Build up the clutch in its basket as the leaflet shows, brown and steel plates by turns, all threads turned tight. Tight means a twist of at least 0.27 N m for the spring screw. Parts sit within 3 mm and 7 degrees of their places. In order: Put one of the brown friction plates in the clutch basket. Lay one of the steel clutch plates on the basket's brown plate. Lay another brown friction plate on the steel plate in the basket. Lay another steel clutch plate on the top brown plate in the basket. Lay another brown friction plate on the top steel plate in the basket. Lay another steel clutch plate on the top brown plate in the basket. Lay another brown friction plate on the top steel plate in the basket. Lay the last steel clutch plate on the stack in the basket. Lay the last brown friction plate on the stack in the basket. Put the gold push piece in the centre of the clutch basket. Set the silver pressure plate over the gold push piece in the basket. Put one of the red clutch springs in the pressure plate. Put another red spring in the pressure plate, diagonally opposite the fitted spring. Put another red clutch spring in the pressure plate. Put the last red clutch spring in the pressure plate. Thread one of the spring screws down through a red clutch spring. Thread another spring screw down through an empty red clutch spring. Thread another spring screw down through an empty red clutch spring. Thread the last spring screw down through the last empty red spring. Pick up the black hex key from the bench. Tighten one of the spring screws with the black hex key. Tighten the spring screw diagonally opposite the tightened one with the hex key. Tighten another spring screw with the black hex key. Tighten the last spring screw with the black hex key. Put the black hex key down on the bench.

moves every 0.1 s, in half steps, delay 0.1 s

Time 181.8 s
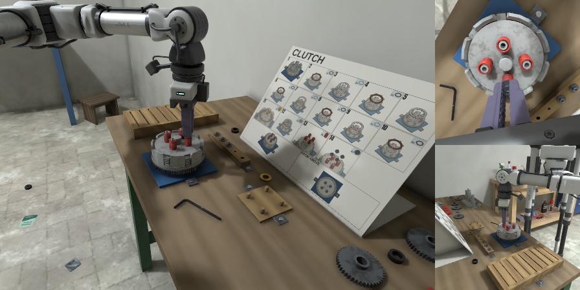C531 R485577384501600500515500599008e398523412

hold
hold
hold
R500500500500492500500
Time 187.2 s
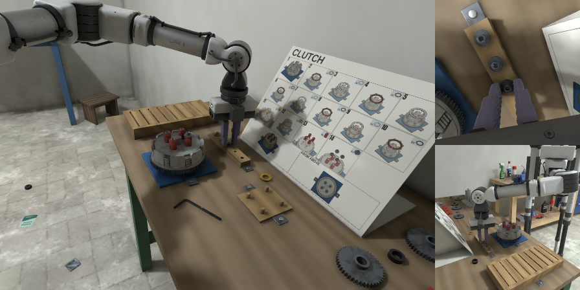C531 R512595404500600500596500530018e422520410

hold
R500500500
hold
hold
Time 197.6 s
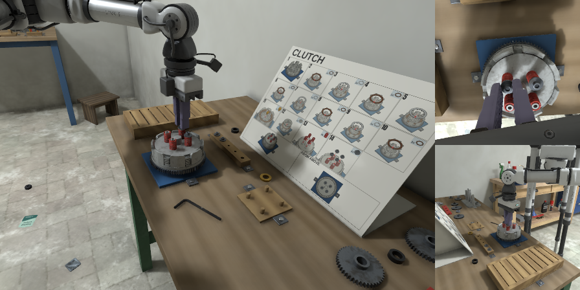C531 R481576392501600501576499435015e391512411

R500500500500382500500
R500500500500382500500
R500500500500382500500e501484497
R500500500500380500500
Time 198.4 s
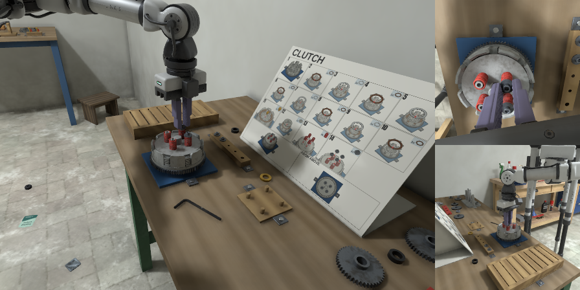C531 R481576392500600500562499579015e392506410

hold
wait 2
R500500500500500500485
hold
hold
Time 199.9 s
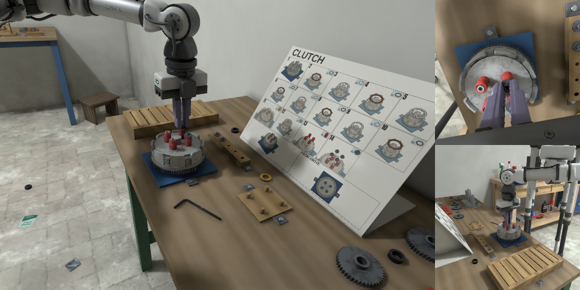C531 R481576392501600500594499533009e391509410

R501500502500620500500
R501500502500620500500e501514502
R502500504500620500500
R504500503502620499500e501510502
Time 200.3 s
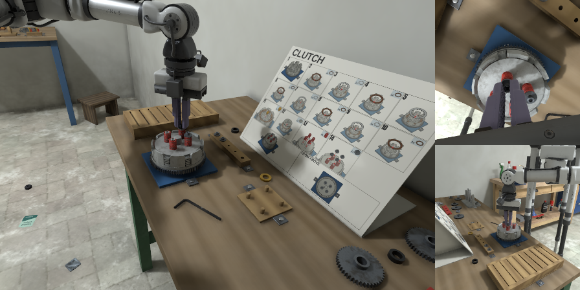C531 R481576392501600500589499454009e391512411

R504500503501620497500
R503502501501620497500e498510501
R503502501501622497500
R503502501502622499500e503508501
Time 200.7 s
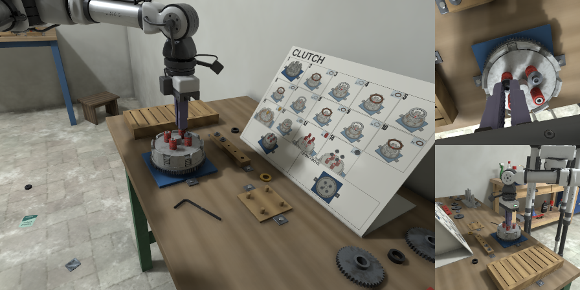C531 R481576392501600500527500404009e391515411

R503502501500620500500
R503502501499620498500e503512501
R503502501499620498500
R503502501501620497500e500508500
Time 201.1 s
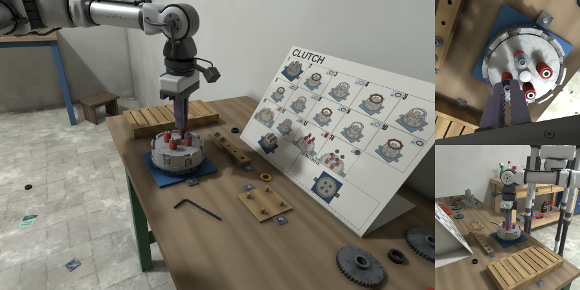C531 R481576392501600499448500415009e391517411

R503502501501620497500
R502502499499622498500e500506500
R502502499500622500500
R502502499500620500500
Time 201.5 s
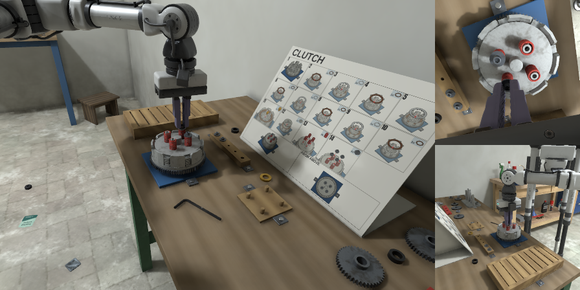C531 R481576392501600500402500480009e391518411

R502502499499618498500e498510501
R502502499499620498500
R502502499500620500500e503504501
R500502500500620500500
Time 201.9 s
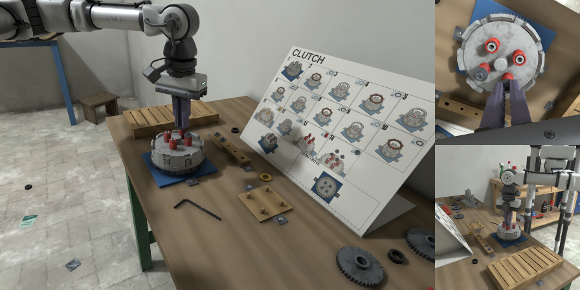C531 R481577392501600500419501558009e392520412

R500502500499618498500e496506500
R500502500499618498500
R500502500500602500500
R500502500500560500500
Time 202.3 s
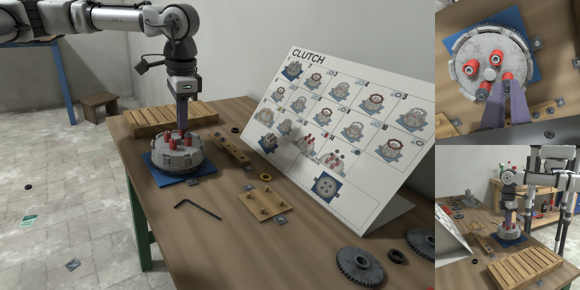C531 R481577392501600500486500599009e392522412

R500502500500522500500
hold
hold
R500502500500498500510
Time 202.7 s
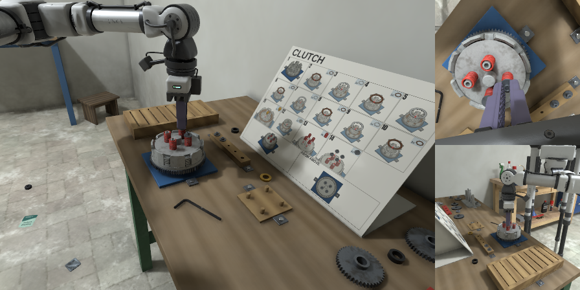C531 R481577392501600500504500600009e392523412

R500502500500498500506
hold
hold
hold
hold
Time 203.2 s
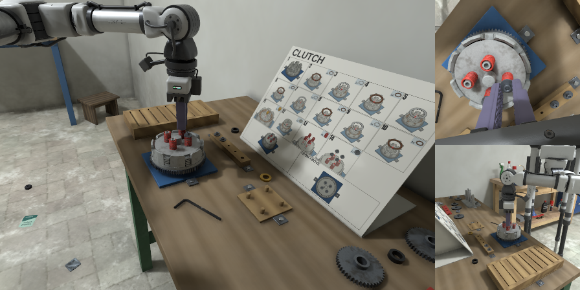C531 R481577392500600500503500600015e392523412

R500498500500482500500e496490500
R500498500500442500500
R500500500500404500500
R500500500500384500500e500496500
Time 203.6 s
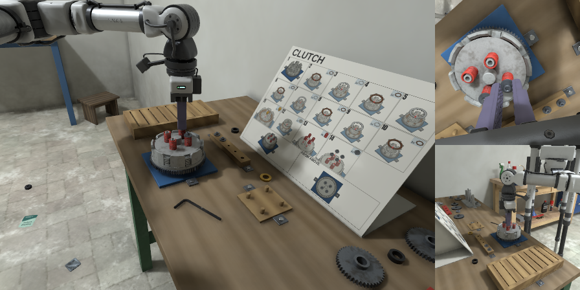C531 R481577392501600500469500595015e392522412

R500500500500380500500
R500500500500380500500e502490499
R500502500500382500500
R501500502500382500500e497486499
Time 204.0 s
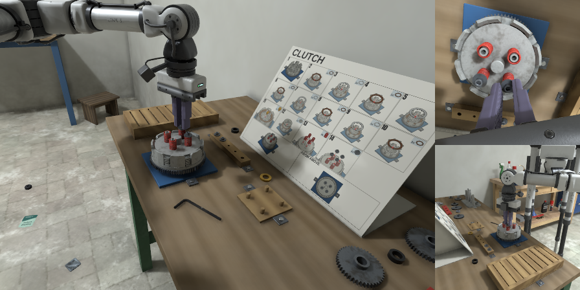C531 R481577392501600500409501542015e391520412

R500498500500382500500
R500500500500380500500
R500500500498380501500e502490499
R500500500498382501500
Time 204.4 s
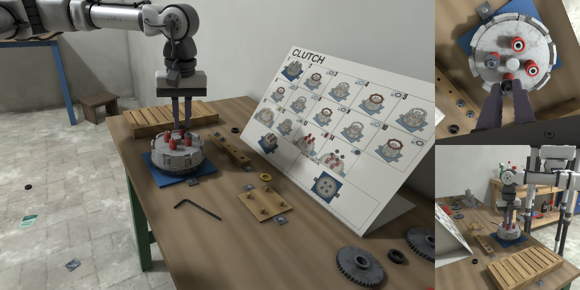C531 R481577392501600500407501462015e391519411

R500500500500382500500
R500500500500382500500e497490499
R500500500500380500500
R500500500500380500500
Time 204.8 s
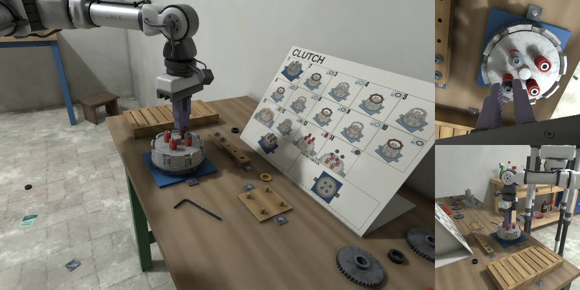C531 R481577392501600500464500407015e391516411

R500500500500382500500e504486498
R500500500498382501500
R500500500498382501500
R500500500500380500500e504488498
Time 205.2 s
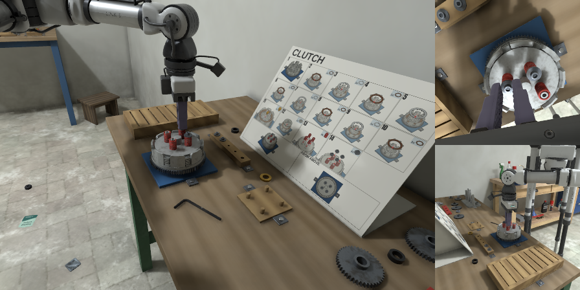C531 R481577392501600500543499410015e391515411

R500500500500380500500
R500500500500382500500e499484498
R500500500498382501500
R500500500500382500500e501478497
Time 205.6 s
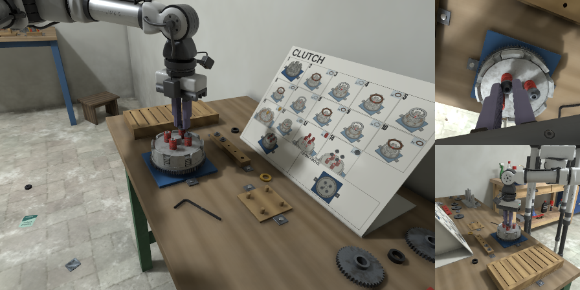C531 R481577392501600500595499470015e391512411

R500500500500380500500
R500500500500380500500
R500500500500380500500e501484497
R500500500500382500500
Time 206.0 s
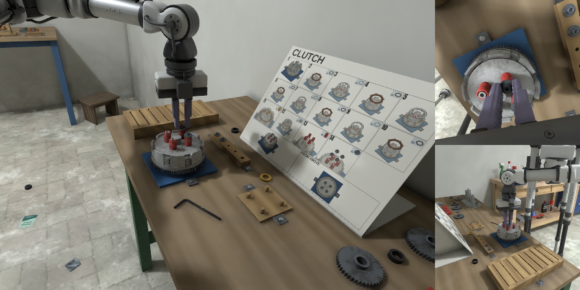C531 R481577392501600501587499550015e392509410

R500498500500398500500
R500500500500440500500e504490498
hold
R500500500500498500500
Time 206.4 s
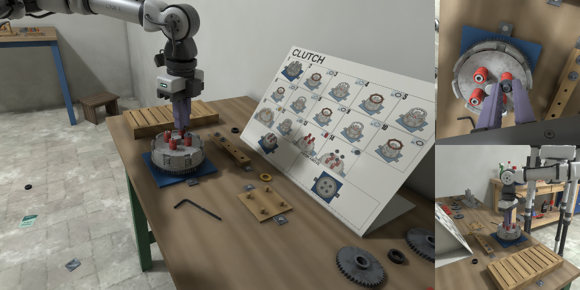C531 R481577392500600501555499584015e392506410

hold
R500500500499500498485
hold
hold
hold
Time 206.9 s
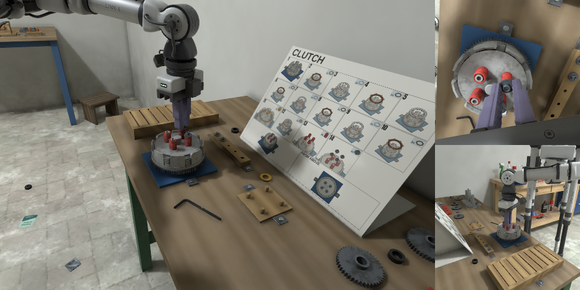C531 R481577392501600500555499584010e392506410

hold
hold
R501500502500504500500
R501500502500538500500
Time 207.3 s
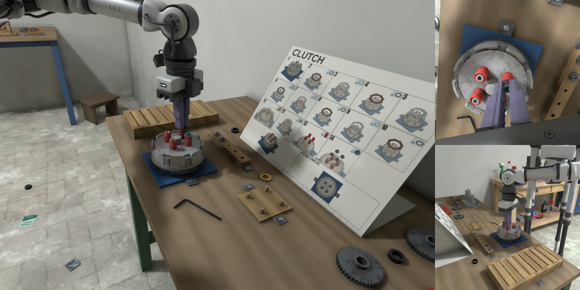C531 R481577392501600500555499584008e392506410

R501500502500580500500e501510502
R501500502502610499500
R501500502502618499500e499516503
R501500502502620499500
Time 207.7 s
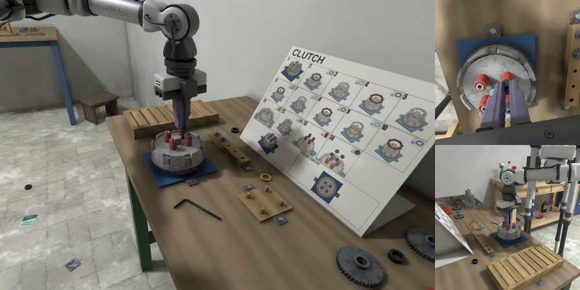C531 R481577392501600500590499543008e391509410

R501500502500620500500e501512502
R501500502500622500500
R501502502502622499500e503512501
R503502501502620499500
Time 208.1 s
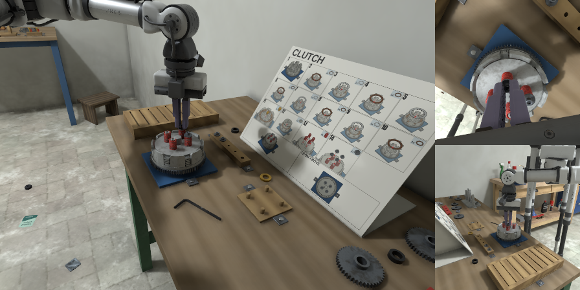C531 R481577392501600500593499463008e391512411

R503500501502620499500e501512502
R503502501500620500500
R503502501499620498500e498510501
R503502501499620498500
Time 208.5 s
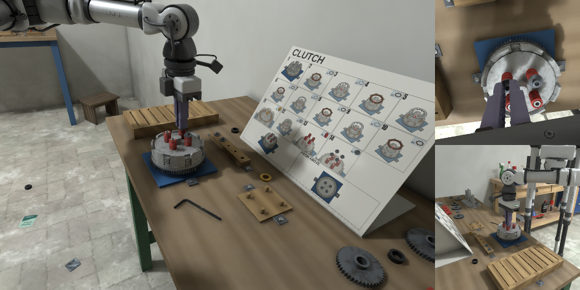C531 R481577392500600500537500407008e391515411

R503502501499622498500e498510501
R503502501502622499500
R503502501501620497500e500508500
R503502501499620498500
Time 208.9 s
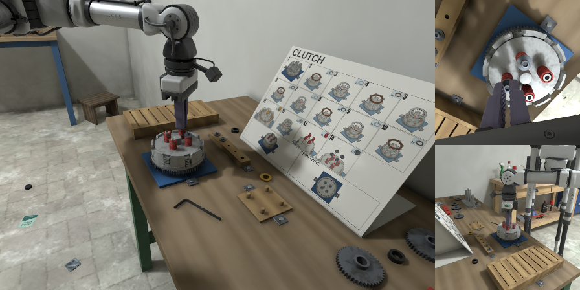C531 R481577392501600500457500410008e391517411

R503502501499620498500
R502502499502622499500e503508501
R502502499502620499500
R502502499500620500500e503506501
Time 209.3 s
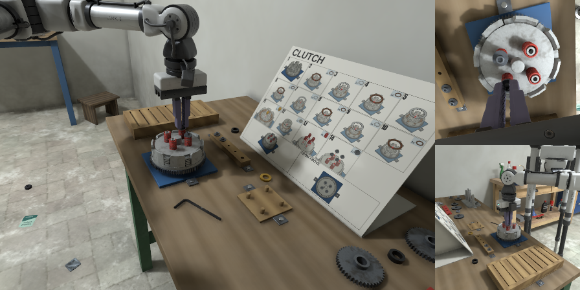C531 R481577392501600500405501470008e391519411

R502502499497620499500
R502502499499620498500e500508500
R502502499499620498500
R500502500500618500500e498506501
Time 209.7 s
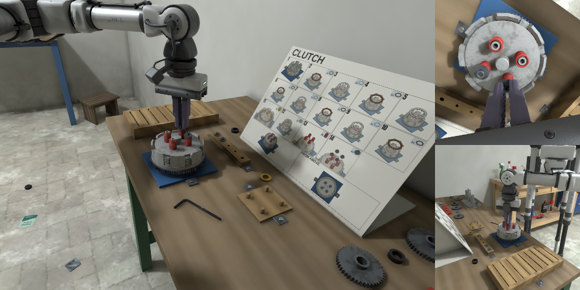C531 R481577392501600500413501550008e391520412

R500502500500618500500
R500502500500618500500e500502500
R500502500500616500500
R500502500500584500500
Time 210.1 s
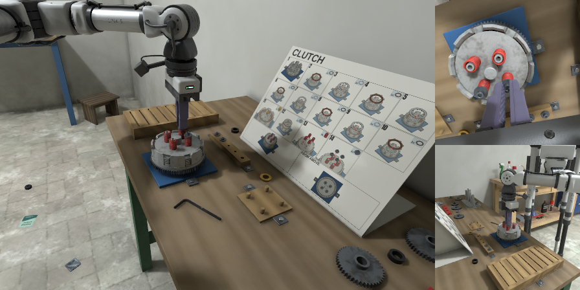C531 R481577392500600500476500597008e392522412

hold
hold
R500502500500500500500
hold
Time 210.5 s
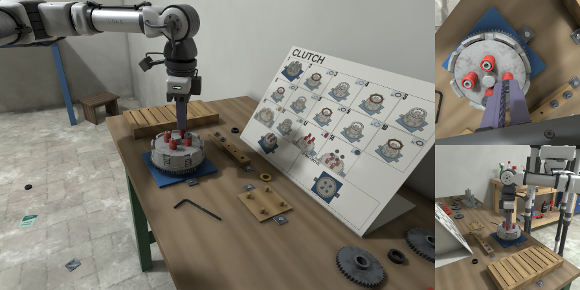C531 R481577392500600500504500600008e392522412

hold
R500502500500500500510
R500502500500500500507
hold
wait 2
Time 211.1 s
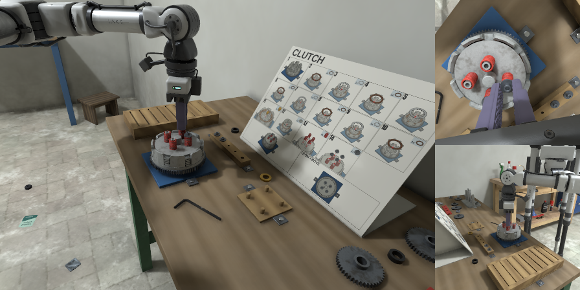C531 R481577392500600500504500600015e392522412

hold
R500498500500482500500
R500498500500440500500e500494500
R500500500500402500500e496488500
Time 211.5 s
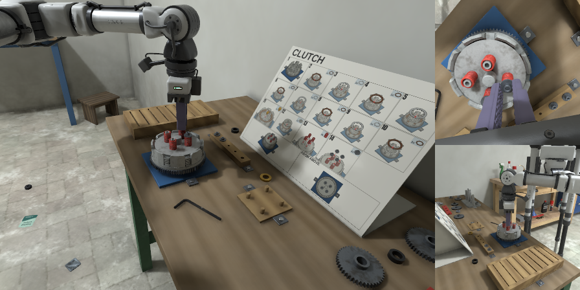C531 R481577392500600500488500599015e392522412

R500500500500384500500
R500502500500382500500
R501498502500382500500e500496500
R500500500500380500500e496492500
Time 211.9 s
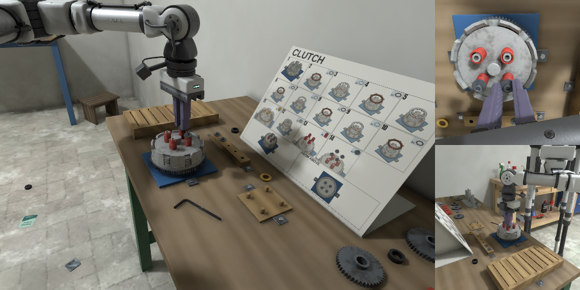C531 R481577392501600500420500560015e392521412

R500500500500380500500
R500502500500382500500e502490499
R500500500500382500500
R500500500500382500500e497486499
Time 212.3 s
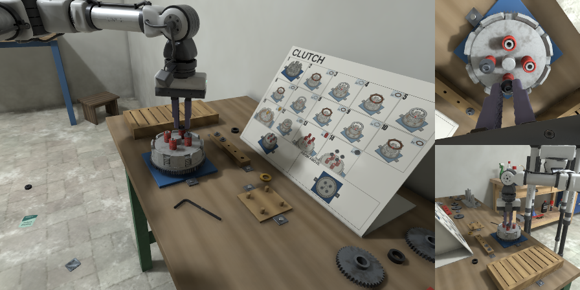C531 R481577392501600500402501483015e391519411

R500500500500380500500
R501500502500380500500
R500500500498382501500e502490499
R500500500498382501500
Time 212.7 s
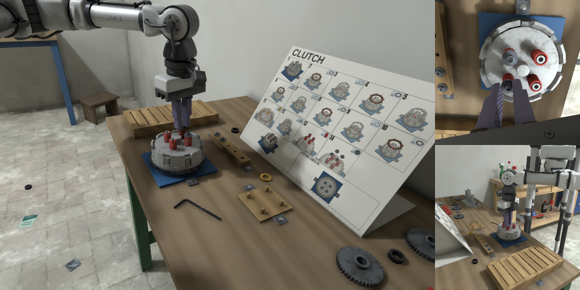C531 R481577392501600500445501416015e391518411

R500498500500382500500
R500500500500380500500e497490499
R500500500500380500500
R500500500500382500500e504486498
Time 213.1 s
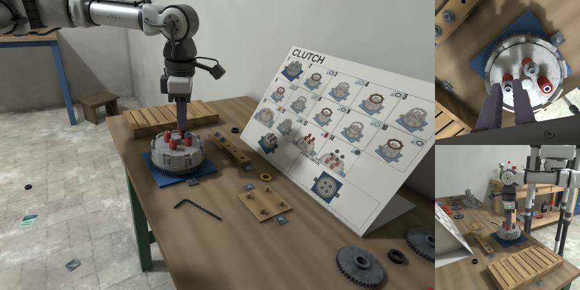C531 R481577392501600500524500403015e391515411

R500500500500382500500
R500500500500382500500e499482498
R500500500500380500500
R500500500500382500500
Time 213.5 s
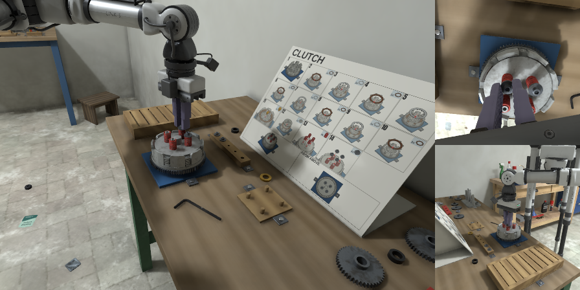C531 R481577392501600501587499451015e391512411

R500500500498382501500e499484498
R500500500498382501500
R500500500500380500500
R500500500500380500500e501484497
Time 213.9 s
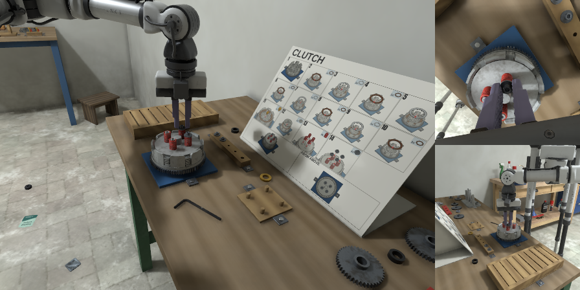C531 R481577392501600500595499530015e392510410

R500500500500380500500
R500498500500398500500
R499500498500440500500
R500500500
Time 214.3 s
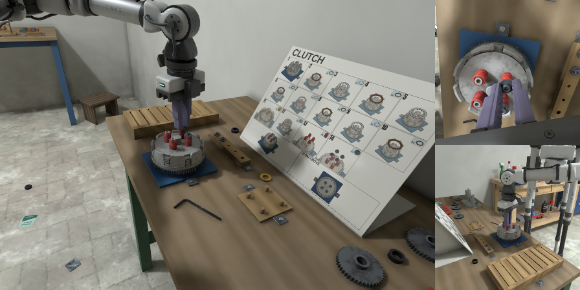C531 R481577392500600500556500583015e392507410

hold
hold
R500500500500500500485
hold
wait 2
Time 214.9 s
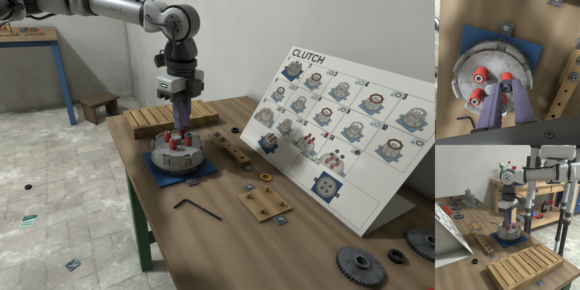C531 R481577392500600500555500583014e392507410

hold
hold
R501500502500504500500
R501500502500538500500e498500501
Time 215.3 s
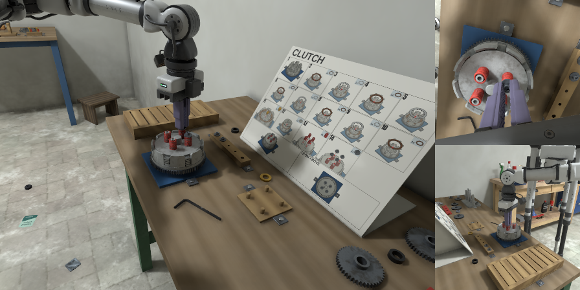C531 R481577392500600500556500583009e392507410

R501500502501580497500
R501500502501610497500e498512501
R501500502500618500500
R501500502500620500500e501514502
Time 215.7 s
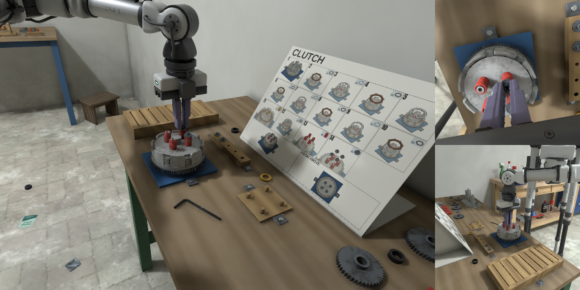C531 R481577392501600500594499533009e391510410

R501500502502620499500
R501502502502620499500e501514502
R501502502502620499500
R501502502500620500500e501514502
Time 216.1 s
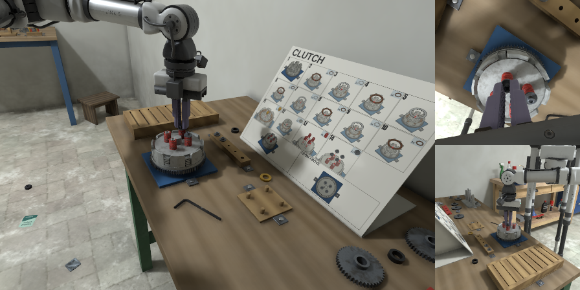C531 R481577392501600500589500454009e391513411

R503502501500622500500e501512502
R503502501500622500500
R503502501499620498500e498510501
R503502501499620498500
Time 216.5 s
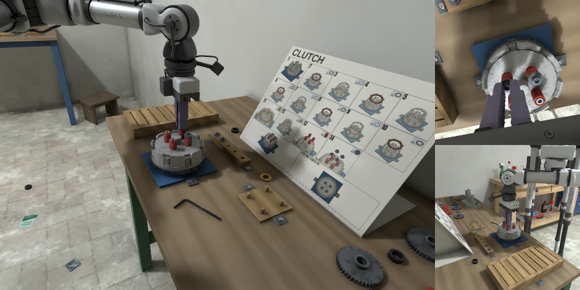C531 R481577392500600500527500404009e391515411

R503502501501620497500e498512501
R503502501501620497500
R503502501499620498500e498508501
R503502501500620500500
